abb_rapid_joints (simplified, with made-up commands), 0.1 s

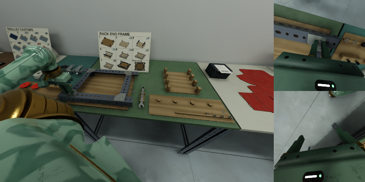R joints 41 121 -22 122 148 -99 47, 341 -457 207, 0 -1 -100, 0 100 -1, 110. L joints 124 135 -97 120 127 -128 67, 184 584 72, 1 0 -100, -59 81 0, 14. Torso joints 219. Base. Head 42 46. Camera 179 54 449, 51 47 -72, 67 -74 0
T_ROB_R: MoveAbsJ [40.6,121.5,-22.2,122.0,147.9,-99.0,47.0], v10, fine, tool0;
T_ROB_R: g_MoveTo 110.0;
T_ROB_L: MoveAbsJ [123.5,135.1,-97.3,120.1,127.1,-128.3,66.9], v10, fine, tool0;
T_ROB_L: g_MoveTo 14.4;
Set_torso [219.2];
Set_base [0.0,0.0,0.0];
Set_head [42.4,45.8];

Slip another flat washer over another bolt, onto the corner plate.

T_ROB_R: MoveAbsJ [40.6,121.5,-22.1,122.0,148.0,-99.1,47.0], v10, fine, tool0;
T_ROB_L: MoveAbsJ [123.7,135.1,-97.6,120.1,126.8,-128.2,66.9], v20, fine, tool0;
T_ROB_L: g_MoveTo 24.4;
Set_base [-0.1,0.1,0.0];
Set_head [42.2,45.8];
